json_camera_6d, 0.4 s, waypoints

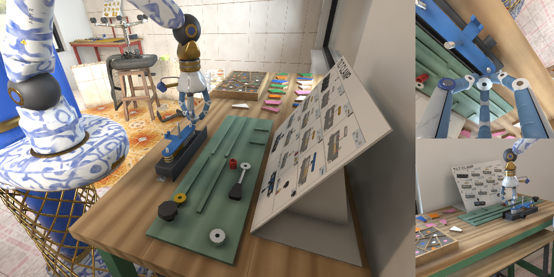R -42 -69 695, 5 86 52, 9 -52 85, 23, tips 0 -19 146, 16 10 146, -18 10 146. Base. Camera 1246, -6 -85 -52
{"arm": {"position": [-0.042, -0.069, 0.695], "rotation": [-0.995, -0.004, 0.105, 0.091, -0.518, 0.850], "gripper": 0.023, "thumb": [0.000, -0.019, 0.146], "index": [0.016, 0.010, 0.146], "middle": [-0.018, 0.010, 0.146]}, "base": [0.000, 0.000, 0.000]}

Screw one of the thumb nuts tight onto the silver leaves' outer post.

{"arm": {"position": [-0.048, -0.068, 0.696], "rotation": [-0.994, -0.004, 0.106, 0.092, -0.519, 0.850], "gripper": 0.008, "thumb": [0.000, -0.008, 0.141], "index": [0.004, 0.001, 0.139], "middle": [-0.006, 0.003, 0.140]}, "base": [0.000, 0.000, 0.000]}
